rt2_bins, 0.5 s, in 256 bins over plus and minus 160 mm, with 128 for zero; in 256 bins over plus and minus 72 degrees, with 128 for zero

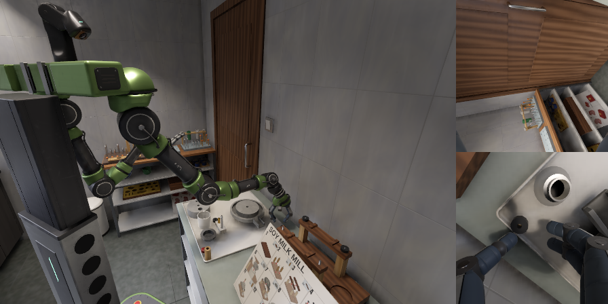R 562 -601 71, 0 0 -100, -23 97 0, 36, tips 0 -27 146, 12 26 147, -12 26 147. L 599 57 341, 90 -28 -33, -30 14 -94, 126, tips 0 103 127, 12 -102 129, -12 -102 129. Base. Camera -381 -786 805, 83 43 -36, 46 -89 -1

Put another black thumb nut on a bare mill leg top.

0 128 128 122 128 128 128 181 128 128 128 128 128 128 128 128 128 128 128 128 128 128 128 0 128 128 128 128 128 128 128 128 128 128 128 128
